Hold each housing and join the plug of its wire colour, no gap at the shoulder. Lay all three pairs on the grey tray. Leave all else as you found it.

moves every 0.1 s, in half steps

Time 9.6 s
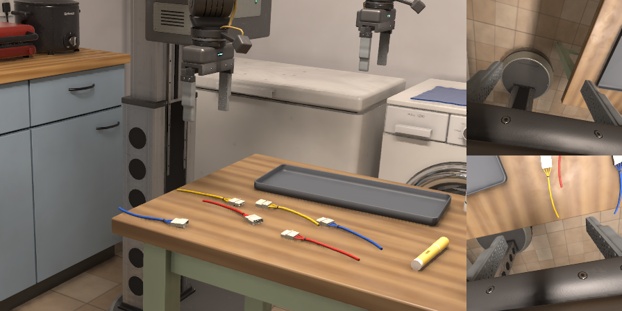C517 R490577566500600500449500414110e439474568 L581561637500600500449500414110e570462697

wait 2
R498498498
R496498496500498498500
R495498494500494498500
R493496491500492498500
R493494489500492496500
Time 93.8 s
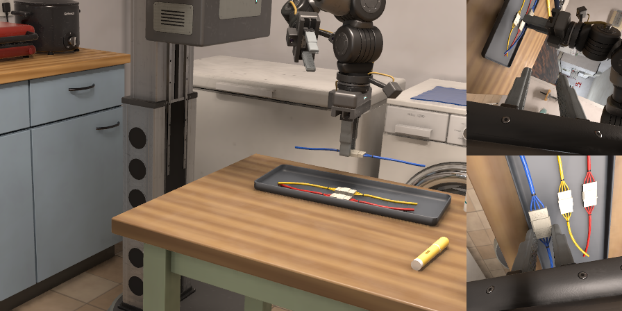C517 R561597580500600500455500411020e506501571 L546558630507538408503407462036e598490708

R500516500
R500506502
hold
hold
hold
R502540498
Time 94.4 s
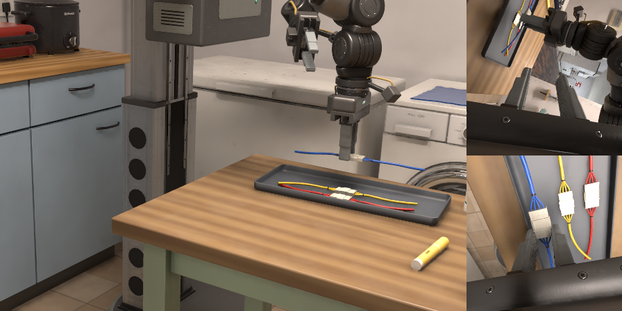C517 R561599580500600500455500411020e506503571 L546558630507538408503407462036e598490708

R504576496e519546510
R502570496
R502538500
R500518502
R498510502
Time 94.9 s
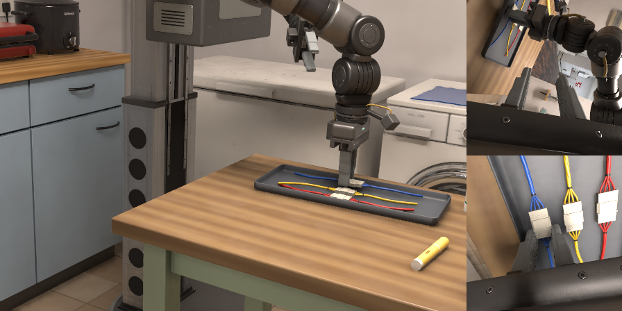C517 R562612579500600500455500411020e509511572 L546558630507538408503407462036e598490708

R500508500
R500506500
R500504500
R500502500500500500510
R500500500500500500506
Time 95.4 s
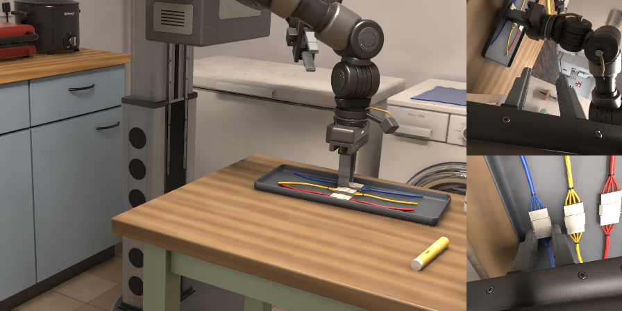C517 R562614579500600500455500411020e510512572 L546558630507538408503407462036e598490708

hold
hold
hold
hold
R500492500
R498482500
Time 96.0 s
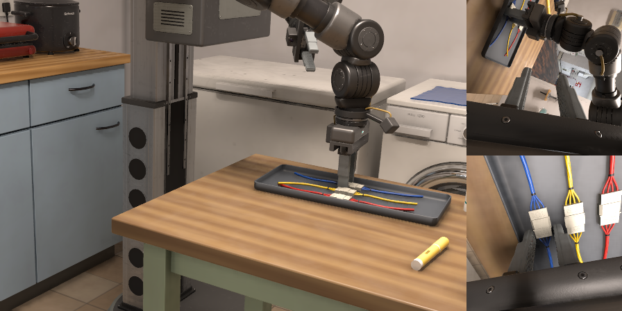C517 R562613579500600500455500411026e510512572 L546558630507538408503407462036e598490708

R498460500
R496436498
R485414487e475440490
R472402474
R461402459
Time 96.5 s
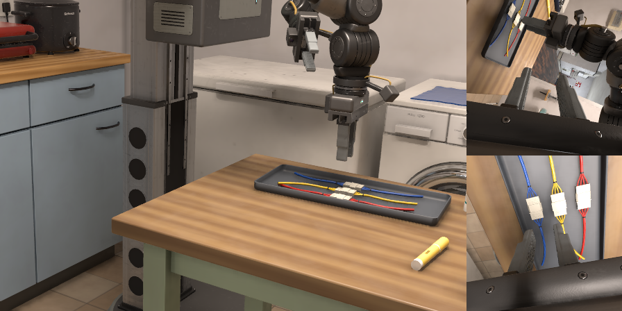C517 R559595576501600500455500411026e503500570 L546558630507538408503407462036e598490708

R456412452500500502523
R465440463
R480468480
R493486491
R500496498500500500500
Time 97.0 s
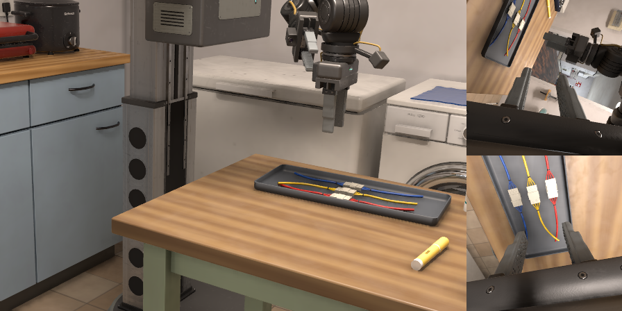C517 R551581569500600500455500411049e494492567 L546558630507538408503407462036e598490708

hold
hold
hold
hold
hold
